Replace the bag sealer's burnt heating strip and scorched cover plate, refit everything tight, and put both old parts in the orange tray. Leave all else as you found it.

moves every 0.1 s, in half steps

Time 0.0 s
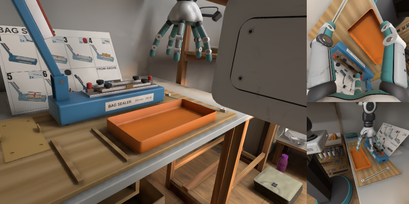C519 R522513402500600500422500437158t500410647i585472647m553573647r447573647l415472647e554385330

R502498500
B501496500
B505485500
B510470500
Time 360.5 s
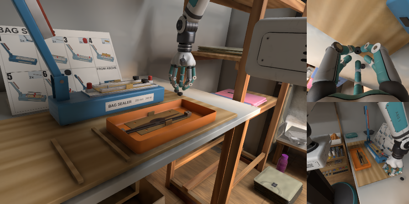C519 R534552454500600500458500591036t500474646i525492647m515521647r485521646l476492646e562411394

R500542502t500501500i498501499m499498499r500499500l501501500
R502536500t500505500i494502499m497496499r502496500l504502500
R501524498t500508500i495502500m497496500r504493500l508503500
Rt500504500i496501500r503496500l504502500
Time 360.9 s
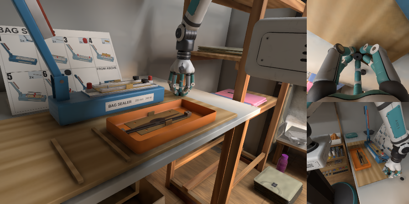C519 R534559454500600500458500591026t500480646i520493647m513518646r487517647l480493647e560416397

R502502500500498502500t500505500i496501500m497497500r503496500l505502500
Rt500504500i495502500m497496500r503497500l504501500
R502498500500500500500t500501500i497501499m498498499r502498499l503501499
Rt500504497i492503495m496494496r505493495l508502495
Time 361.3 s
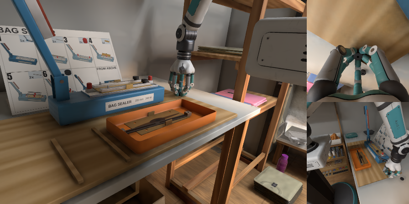C519 R534559454500600500457500590022t500482647i518494647m511515647r489515647l482495647e561416397

Rt500508495i487504492m493490493r508488492l513504492
Rt500509495i486504492m492489493r508488492l514504492
Rm493490493l513504493
Rr508490493
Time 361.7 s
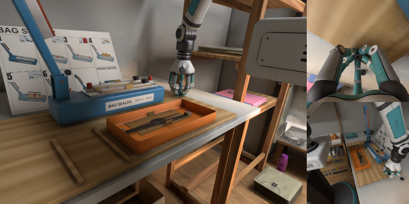C519 R534559454500600500457500590019t500483646i517494646m510514645r489514646l484495646e560416397

R501490498500498500500i487505492m493491494
R501476498500494500500
R502452500500480500500
R500430500500462500500
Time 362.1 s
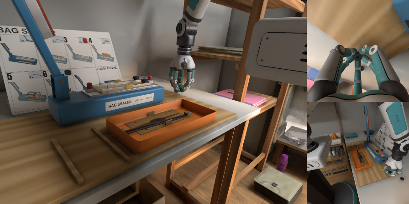C519 R534553454500600500448500585019t500483646i517494646m510514645r489514645l483495646e561413395

R497412495500442500500
R491404488500424500500
R475416475500414500500
R456440461498410500500
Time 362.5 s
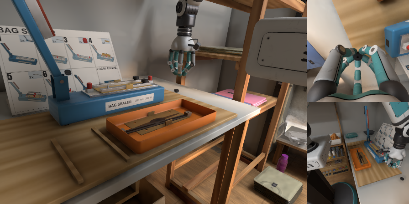C519 R530535450500600500410500544018t500483646i517494646m510514645r489514645l483495646e564402386

R435466444498408500500
R421484431500406500500
R414492424500406500500
R411496423500408500500t500509495l513503492
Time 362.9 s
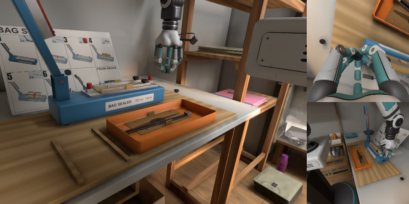C519 R513531436500600500403500476018t500483646i517494646m510514645r489514645l483495646e558398378

R411496423500408500500
R413496422498408500500
R414496424498408500500
R414496424499408502500
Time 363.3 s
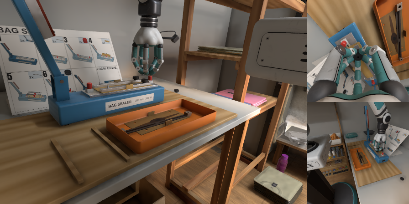C519 R493531419501600500440501420018t500483645i517494646m510514645r489514646l484495645e550398370

R413496422499408502500
R414496424500408500500m494491494l513502493
R416498426500408500500
R421502431499412502500
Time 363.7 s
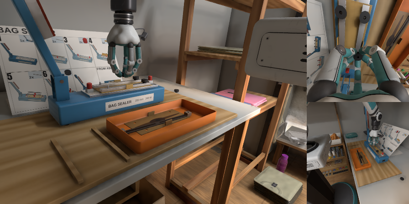C519 R475531402501600501503501400018t500483645i517494646m510514645r489514645l484495645e541400363

R437508443499422502500
R453514458499436502500
R473516476498458500500
R491514488500478500500
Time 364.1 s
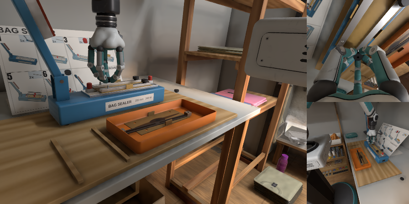C519 R466534395501600500543500410018t500483645i517494646m510514645r489514645l484495645e535404360

R500506498500492502500
hold
R504498499
hold
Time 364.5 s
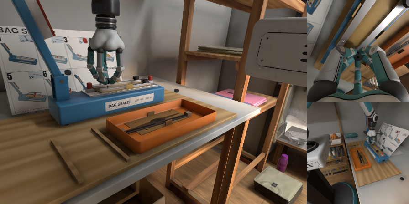C519 R465535394500600500545500411018t500483645i517494646m510514645r489514645l484495645e534405360

hold
hold
Ri486504492r509491493l512502494
hold
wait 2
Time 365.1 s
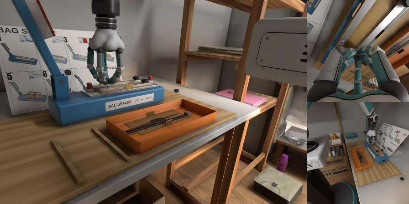C519 R465535394500600500544500410018t500483645i517494646m510514645r490514645l484495645e534405360

hold
R502502501
R504506501500496500500
R504508501500484500500
R504506501500470500500
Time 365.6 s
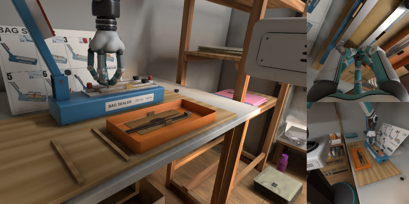C519 R466536394500600500549500413018t500483645i517494646m510514645r490514645l484495645e534405360

R502504500500464500500
R502502500500462500500
R502504500500462502500
R502504500500464502500
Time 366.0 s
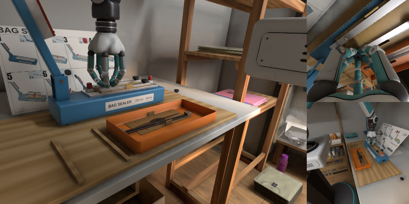C519 R466538394500600500571500429019t500483645i517494646m510514645r490514645l484495645e533406361

R502502500500478500500
hold
hold
R502500500500544502500
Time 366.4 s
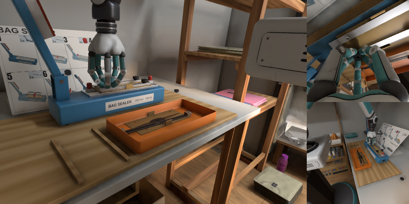C519 R466538394500600500577500437019t500483645i517494645m510514645r489514646l484494645e533406361

R502500500500588502500
R502498500500606500500
R502498500500610500500
R502500500500610500500i487506492r508490493
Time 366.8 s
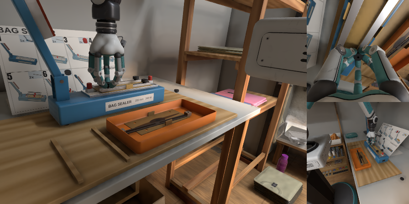C519 R466538395500600500518500402019t500483645i517493646m511514645r490514645l484495645e533406361

R502500500500608500500
R502500500500608500500
R502500500500608502500m492492495l512501494
R502498500500608502500
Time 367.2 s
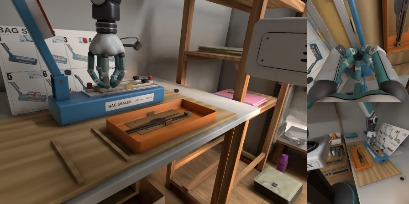C519 R466538395500600500442500418018t500483645i517494645m511514645r490514645l484495645e533406361

R502498500500608500500
R502500500500608500500
R502500500500608500500
R502498500500608500500
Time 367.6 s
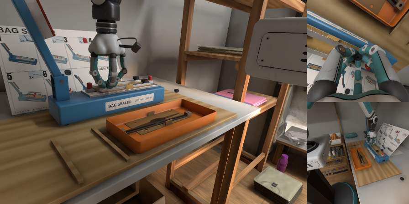C519 R466538395500600500401500484018t500483645i517494645m510514645r490514645l484495645e533406361

R502500500500608500500
R502500500500608502500
R502498500500608502500
R502498500500608500500
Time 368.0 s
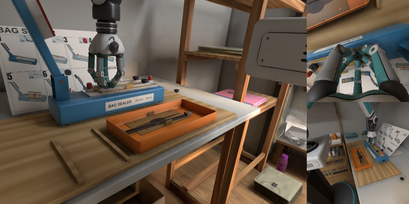C519 R466538394500600500420500560018t500483645i517494645m510514645r490514645l484495646e533406361

R502500500500608500500
R502500500500608500500
R502498500500608502500
R502500500500606502500
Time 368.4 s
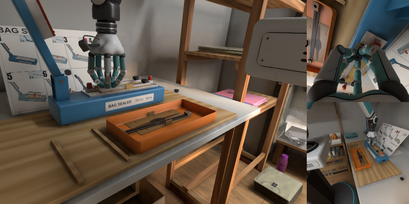C519 R466538394500600500486500599018t500483645i517494645m510514645r489514645l483495646e533406361

R502500500500606500500
R502498500500608500500
R502500500500608500500
R502500500500608500500
